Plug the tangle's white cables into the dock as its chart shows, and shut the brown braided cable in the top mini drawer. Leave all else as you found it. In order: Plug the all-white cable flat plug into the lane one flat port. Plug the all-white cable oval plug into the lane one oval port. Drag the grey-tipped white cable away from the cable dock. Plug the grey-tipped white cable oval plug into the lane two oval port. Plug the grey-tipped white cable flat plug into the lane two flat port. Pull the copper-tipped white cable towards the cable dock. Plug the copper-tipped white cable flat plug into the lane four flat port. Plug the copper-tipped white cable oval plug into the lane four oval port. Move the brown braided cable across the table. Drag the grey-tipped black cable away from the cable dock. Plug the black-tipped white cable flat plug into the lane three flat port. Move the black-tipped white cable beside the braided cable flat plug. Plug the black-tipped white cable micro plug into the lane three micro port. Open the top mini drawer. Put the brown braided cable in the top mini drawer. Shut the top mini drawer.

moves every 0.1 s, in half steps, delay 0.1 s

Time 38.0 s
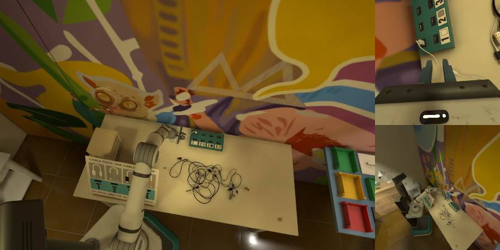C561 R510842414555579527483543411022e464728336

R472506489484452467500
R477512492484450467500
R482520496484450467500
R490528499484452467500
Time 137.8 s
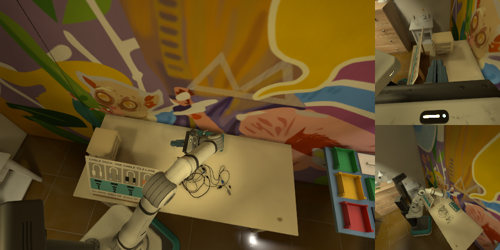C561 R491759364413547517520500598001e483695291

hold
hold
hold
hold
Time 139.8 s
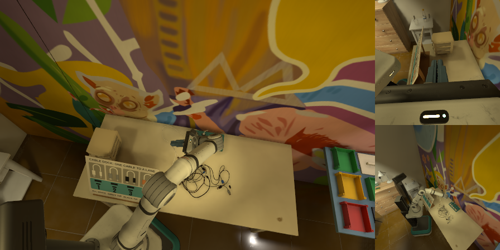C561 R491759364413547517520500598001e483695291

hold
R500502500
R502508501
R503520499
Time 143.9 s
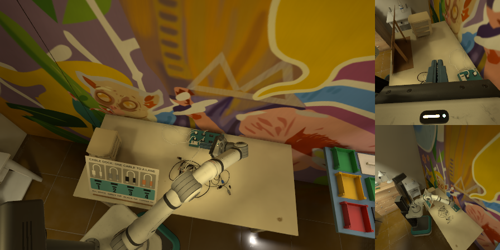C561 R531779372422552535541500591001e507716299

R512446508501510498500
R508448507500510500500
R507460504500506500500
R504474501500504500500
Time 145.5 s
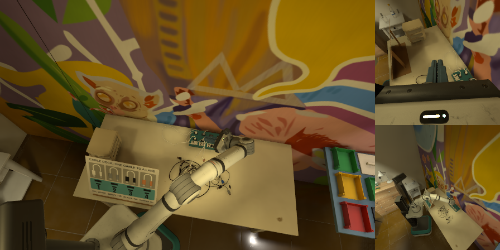C561 R535765375426553542549500587001e505712296

hold
hold
hold
hold
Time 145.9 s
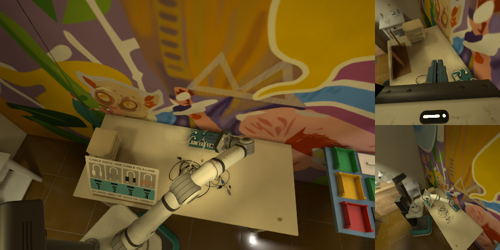C561 R535765375426553542549500587001e505712296

hold
hold
hold
hold
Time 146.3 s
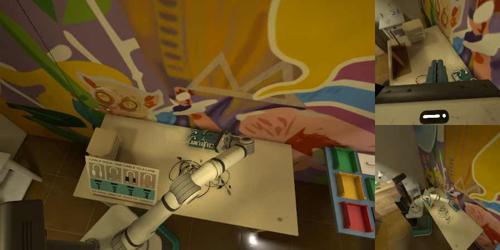C561 R535765375426553542549500587001e505712296

hold
hold
hold
R509426509
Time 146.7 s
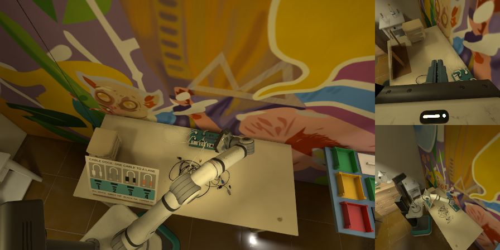C561 R535765375426553542549500587001e505712296

R516380516
R500486500
R482624484500500500500
R494564492
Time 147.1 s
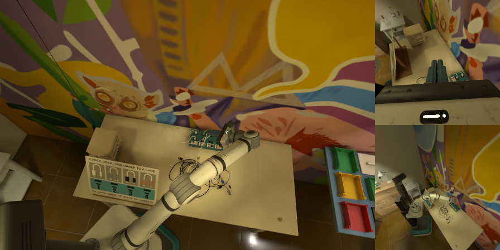C561 R536754376426553542549500587001e505712296

R515402513
R513384513
R492536493
R483638482
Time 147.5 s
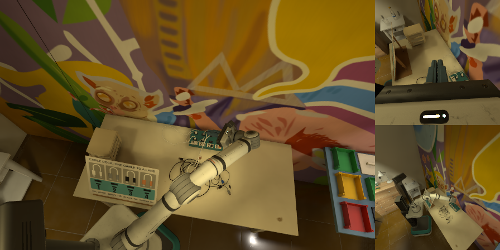C561 R537750376426553542549499587001e506713297

R496532494
R516374516
R515358518
hold
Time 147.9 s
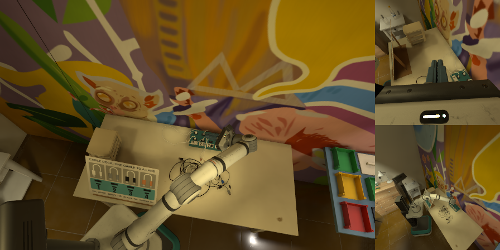C561 R537753376426553542549500587001e506713296

R501498503
hold
R499500497
hold
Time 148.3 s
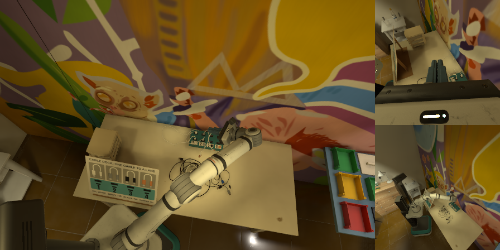C561 R537746377426553542549500587001e506713297

hold
R500500500
hold
hold
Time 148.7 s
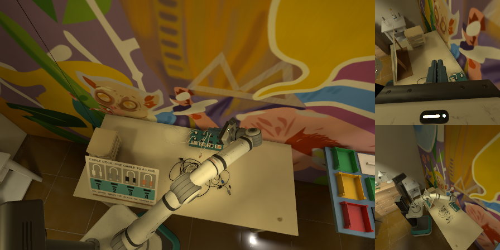C561 R538746377426553542549500587001e506714297

hold
hold
hold
hold
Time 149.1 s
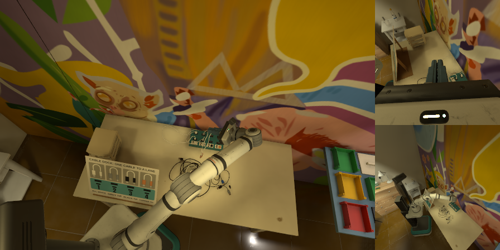C561 R538746377426553542549500587001e506714297

hold
hold
hold
hold
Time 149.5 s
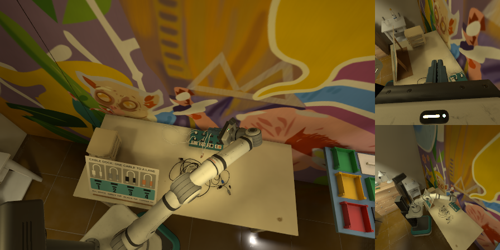C561 R538746377426553542549500587001e506714297

hold
hold
hold
hold
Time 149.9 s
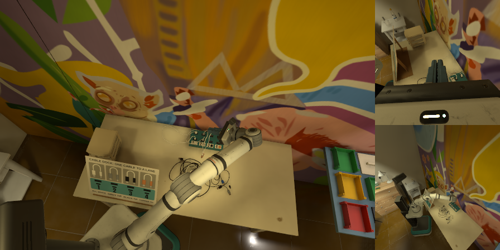C561 R538746377426553542549500587001e506714297

R491500501
R480500504500498500500
R464500507500496500500
R451500509500496500500
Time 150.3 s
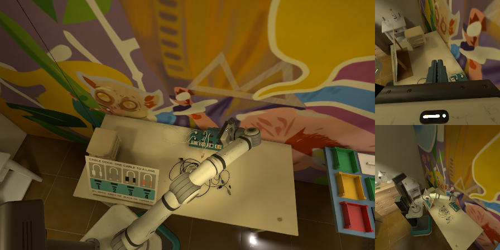C561 R536746377426553541549500587001e505712297

R434500514500496500500
R418502517501494503500
R403504520501492503500
R391504523499490502500
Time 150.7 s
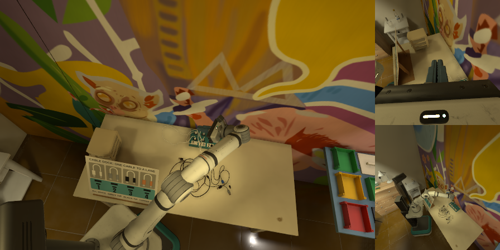C561 R522747380424552539545500589001e497706297

R376504524500488500500
R369508526501488503500
R367512525501490503500
R367516525501490503500
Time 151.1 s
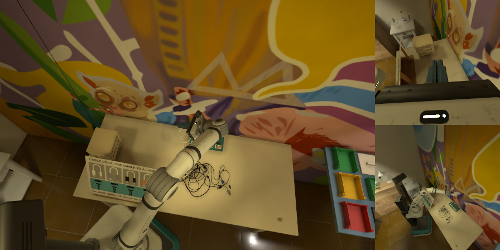C561 R495748386420551533538500592001e483698297

R365518525499488502500
R366522523499488502500
R368526523501490503500
R370528522501490503500
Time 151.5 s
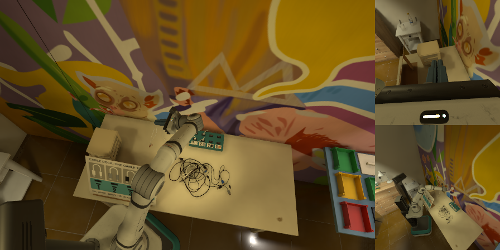C561 R466752391417550526530501595001e471694298

R377532522501490503500
R388538520502490501500
R412542517500492500500
R434546516500492500500
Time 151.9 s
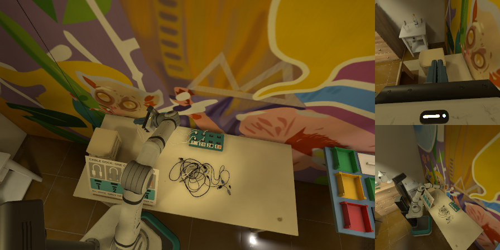C561 R439760395415548520523500597001e462694302

R461552515
R487556515500498500500
R516556509499498497500
R540560507499500496500
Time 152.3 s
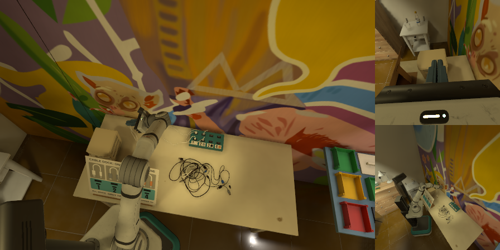C561 R429771398414548516519500598001e460698309

R566562505499502496500
R583562503499504496500
R598564503499504496500
R605564501497504495500
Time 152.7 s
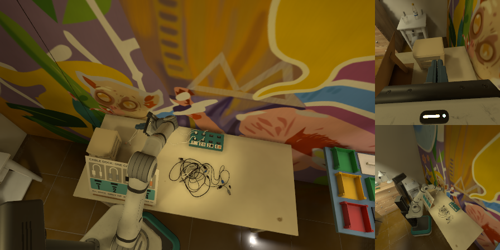C561 R442784400416551517520500598001e466704315

R613566496498504493500
R616570492498504493500
R615576490498504493500
R611584489498504493500
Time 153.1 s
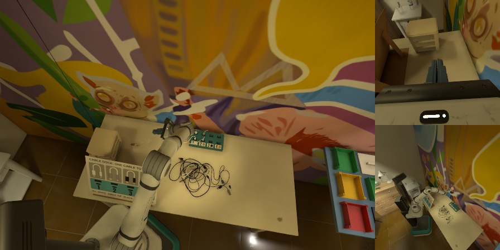C561 R467799399418555519523501597001e480714320

R604592486498504493500
R596600486500504494500
R587608487500504494500
R578614486498504493500
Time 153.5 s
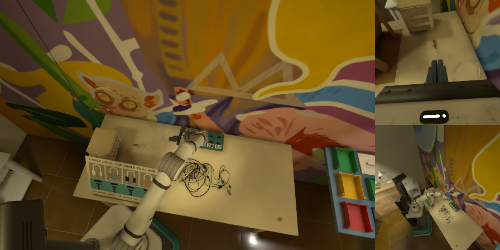C561 R490819397421558520525500597001e494728323

R570610487498504493500
R559602486498504493500
R546588488500504494500
R537576489500504494500
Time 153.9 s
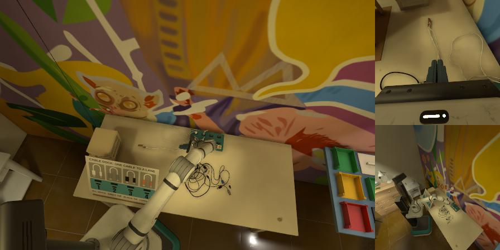C561 R505843394424562522528501596001e505746325

R528556492
R518534496499502497500
R507516498
hold
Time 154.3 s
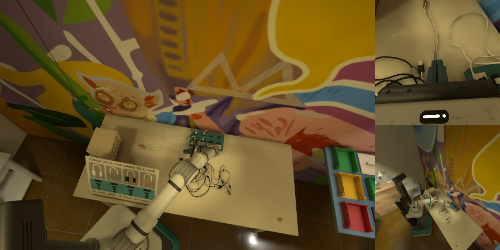C561 R512856392427564523530500595001e509757325

hold
R500498500
hold
hold
R500506500500500500515
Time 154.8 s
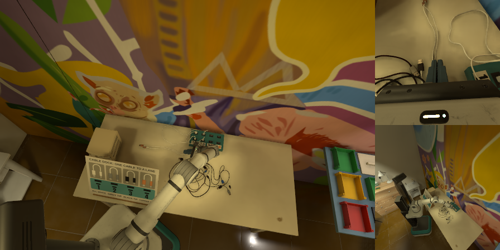C561 R512856392427564523530500595001e509757325

R500514500
hold
hold
hold
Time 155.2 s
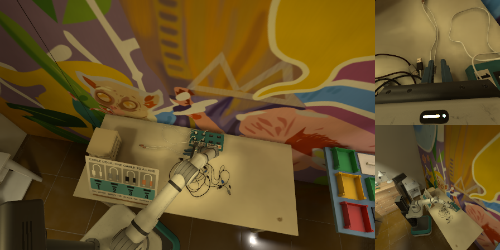C561 R512858392427564523530500595016e509759326

R500500500
hold
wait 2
R500490500
R498478499
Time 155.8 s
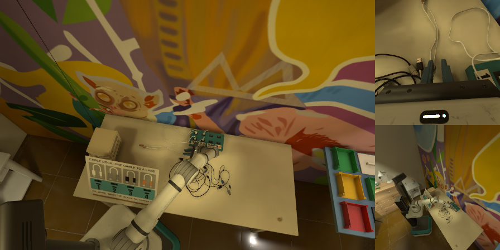C561 R512858392427564523530500595016e509759326

R494464500
R485452501499500497503
R464448507498498493500
R442454510497496489507
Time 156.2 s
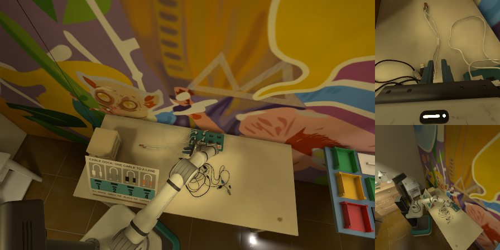C561 R510850392428566523530500595019e507752325

R415466516497496484500
R394478520496496482504
R381484521494494479500
R379490523493494477505
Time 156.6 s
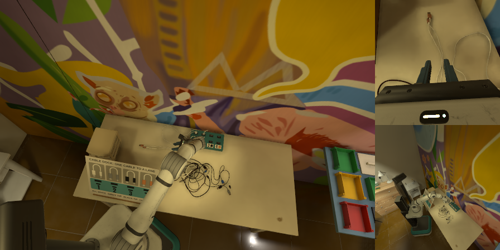C561 R490843396436574519527499596027e494736327

R379496523493494477500
R379500523495494477504
R379506523495494477500
R378512525494494479505
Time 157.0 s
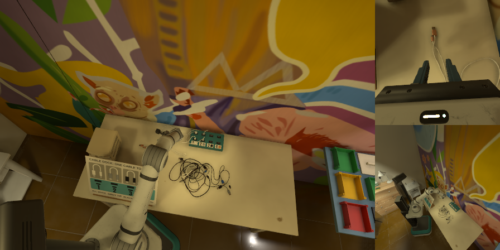C561 R463843401450585513522499597036e474726332

R378516525494494479500
R382516524494494479503
R394514520496496480500
R412512517497496484500
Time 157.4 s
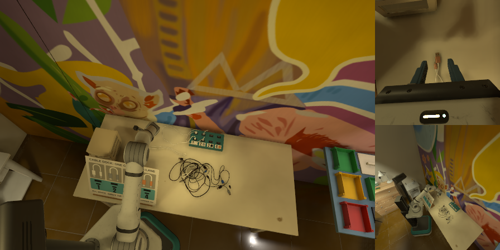C561 R437846406464593507518500598044e455725336

R439508513497498489500
R461504508498498493500
R482502503
hold
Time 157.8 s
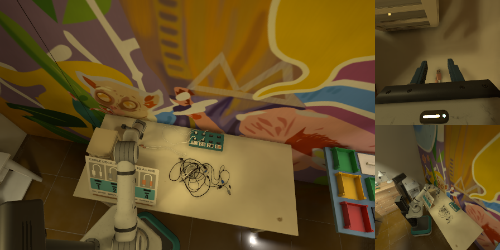C561 R424848408471596505516500599044e443727338

hold
hold
R501504504499502496504
R502512507498506493513
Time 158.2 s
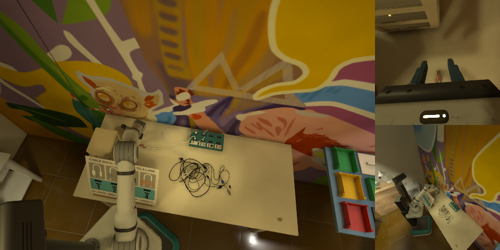C561 R424848408471596505516500599044e443728338

R504526514497512489500
R507536517497514484515
R506538519496516482500
R504536518495516484504
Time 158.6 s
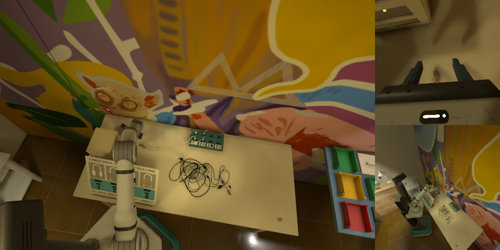C561 R426854412481598504525501597066e441732340

R504528514498512487500
R503518509499508491500
R501508504
hold
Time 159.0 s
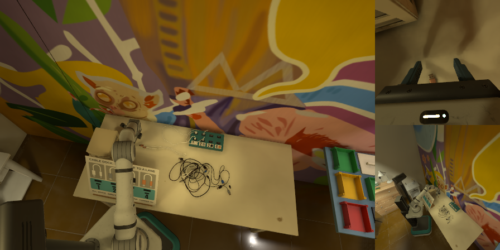C561 R426859414490599503533500594070e438738343

hold
hold
hold
R501490498
R501482498501500503496
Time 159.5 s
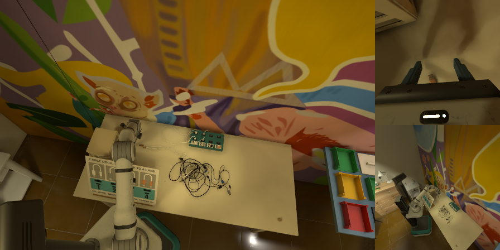C561 R426860414490599503533500594070e438739343

R505476497503500509500
R509478492503498516489
R512486489506494525500
R515496486508494532492
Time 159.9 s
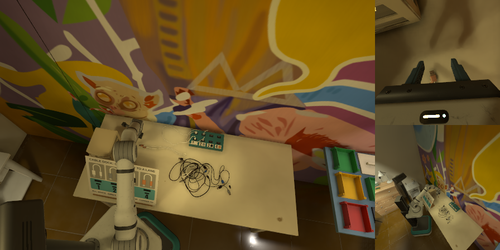C561 R427855413481598506532501595059e440735342

R518504485511494537500
R518504485512494540490
R521502482513492544500
R523502480513492549488
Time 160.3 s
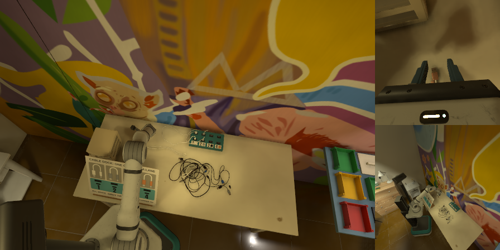C561 R431855410454588511527502596041e451734341

R525502481515492551500
R525498481515492551494
R520498484512492540500
R514498490508496526500
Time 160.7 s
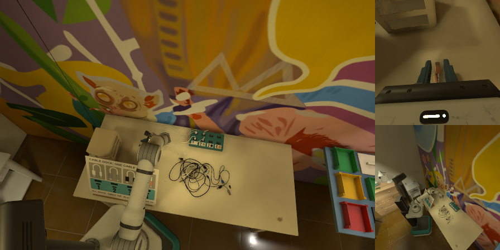C561 R437855406425564516521501598026e466742342

R504498495503498511500
R501498498501498504500
hold
hold
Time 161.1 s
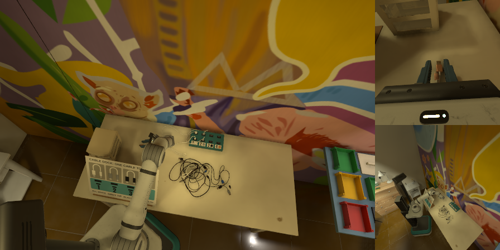C561 R438855405419557515519500598026e471746343

R496506501500500500497
R493512502500500500496
R491518503
R492520504
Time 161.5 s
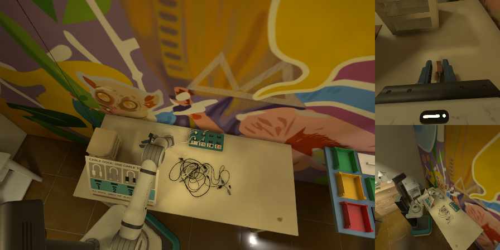C561 R437857405419557515519500598022e470747343

R495518503
R497514501
R497506501
hold
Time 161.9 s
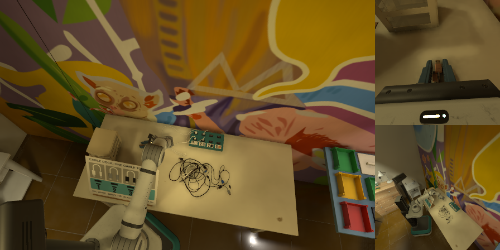C561 R436861406419557515519500598022e470751345

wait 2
R500502500
R500504500
R500508500
R500510500
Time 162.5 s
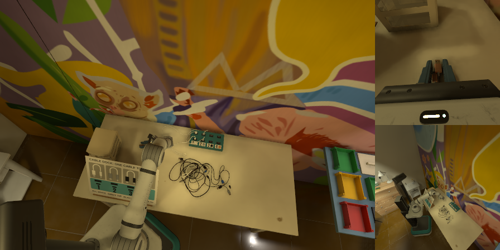C561 R436861406419557515519500598022e470751345

R500510500
R500500500
hold
hold
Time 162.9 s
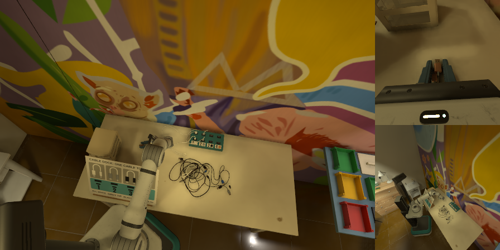C561 R436862406419557515519500598022e470752345

hold
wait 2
R503498499
R505498497
R509498497
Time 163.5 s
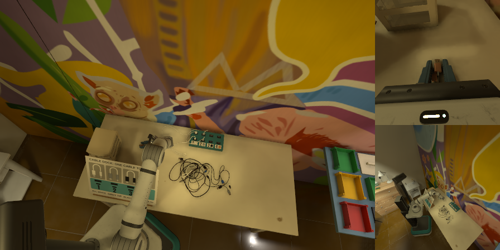C561 R436862406419557515519500598022e470752345

R514498496
R516500497
R513500498
R509500499
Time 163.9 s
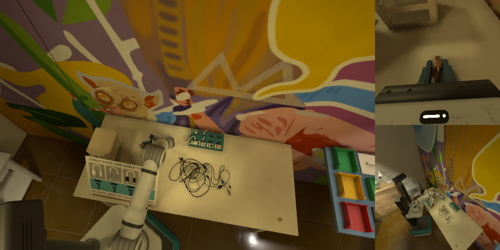C561 R439861405419557516519500598022e471752344

R503502499
R496502501
R489500501
R489500501
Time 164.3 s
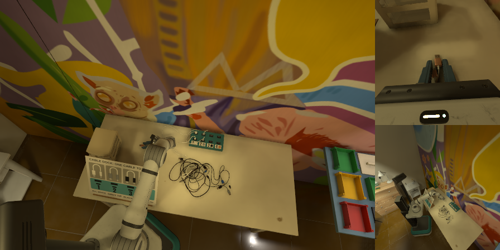C561 R440861405419557515519500598022e472752344

R493498502
hold
R498500499
hold
